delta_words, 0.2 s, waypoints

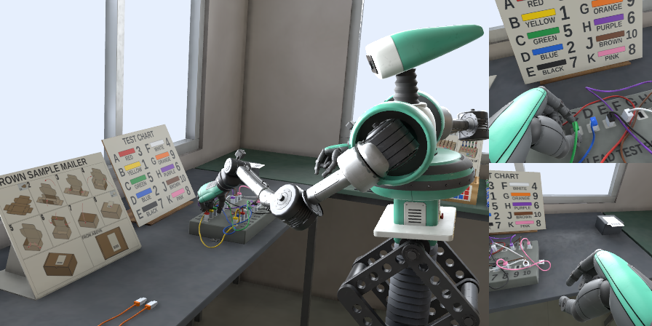R 300 473 2115, -45 83 -31, -63 -5 77, 9, tips 15 30 124, 15 64 125, 6 43 75, -10 41 66, -21 39 60. L -66 569 1906, 15 89 44, 97 -4 -25, 7, tips 15 -31 124, 16 -62 125, 7 -43 71, -10 -40 64, -21 -39 57. Base. Camera 635, 1 21 98, 100 -6 0

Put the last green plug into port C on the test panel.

R left 1 down 1 tipaway 0 open 1t500500500i499501500m500500500l500500500 L left 1 up 10 near 3 tipaway 0 open 5t500502500i499497500m499498505r500500504l500500504 B500500500
